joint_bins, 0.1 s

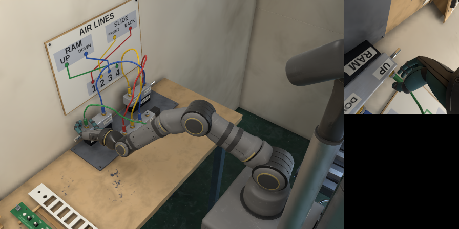R joints -12 58 9 77 14 -45 -105, 734 148 971, 87 -50 -4, 50 87 0, 24, tips 12 21 104, 18 57 105, 4 58 105. Torso joints 557. Base. Camera -116 695 1900, 46 -57 -68, -78 -62 0

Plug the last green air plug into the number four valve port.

125 120 129 142 134 120 126 88 128 128 128 128 128 128 128 128 128 128 128 128 128
